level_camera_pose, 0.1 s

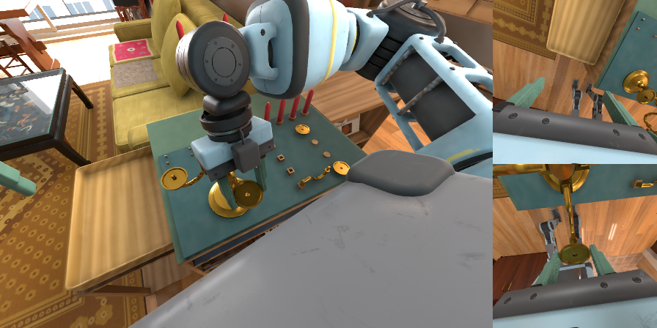R 1 292 150, 20 93 -31, 84 1 55, 55. L -370 228 94, 0 100 0, 85 0 53, 110. Base. Head -32 54. Camera 534, 0 81 59, 100 0 0
R500573287520593469584501555055 L408557273500600500585500553110 B500500500 E500500

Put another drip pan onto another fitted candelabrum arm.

R500573288520593469584501555045 L407557273
